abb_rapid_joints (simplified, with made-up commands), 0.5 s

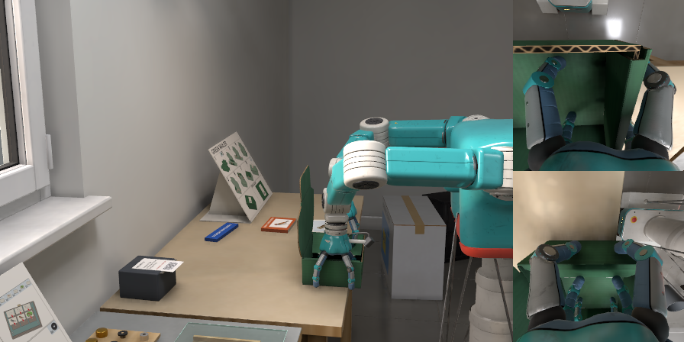R joints 87 33 -85 95 88 -77 -57, 437 -64 807, -1 0 -100, -73 68 1, 67, tips 0 -40 123, 38 0 123, 0 40 122, -42 0 123. L joints 93 40 -104 100 91 -62 33, 437 137 766, 0 4 -100, -72 69 3, 114, tips 0 64 123, 64 0 123, 0 -64 123, -64 0 123. Torso joints 368. Base. Camera 280 1746 1410, 22 -95 -21, -98 -22 -1
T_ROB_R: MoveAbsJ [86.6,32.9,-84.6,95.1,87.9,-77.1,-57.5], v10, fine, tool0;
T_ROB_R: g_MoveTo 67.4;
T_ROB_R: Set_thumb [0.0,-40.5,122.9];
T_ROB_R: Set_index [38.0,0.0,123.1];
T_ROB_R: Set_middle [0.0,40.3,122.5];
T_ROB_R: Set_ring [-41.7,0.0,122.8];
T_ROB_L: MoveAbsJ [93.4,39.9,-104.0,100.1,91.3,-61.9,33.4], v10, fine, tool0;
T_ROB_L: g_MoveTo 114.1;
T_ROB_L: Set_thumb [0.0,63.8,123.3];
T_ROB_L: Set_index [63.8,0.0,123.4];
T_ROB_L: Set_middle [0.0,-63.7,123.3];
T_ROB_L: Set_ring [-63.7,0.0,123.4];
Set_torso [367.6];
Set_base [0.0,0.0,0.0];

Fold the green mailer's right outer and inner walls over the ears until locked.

T_ROB_R: MoveAbsJ [86.3,32.8,-84.9,94.9,87.4,-76.9,-57.5], v10, fine, tool0;
T_ROB_R: g_MoveTo 71.5;
T_ROB_R: Set_thumb [0.0,-42.7,123.5];
T_ROB_R: Set_index [44.4,0.0,123.2];
T_ROB_R: Set_middle [0.0,44.1,123.7];
T_ROB_R: Set_ring [-43.1,0.0,123.4];
T_ROB_L: MoveAbsJ [93.2,39.1,-104.4,99.3,91.4,-62.5,33.5], v10, fine, tool0;
T_ROB_L: g_MoveTo 112.5;
T_ROB_L: Set_thumb [0.0,63.0,123.2];
T_ROB_L: Set_index [62.9,0.0,123.3];
T_ROB_L: Set_middle [0.0,-61.8,123.3];
T_ROB_L: Set_ring [-63.9,0.0,123.6];
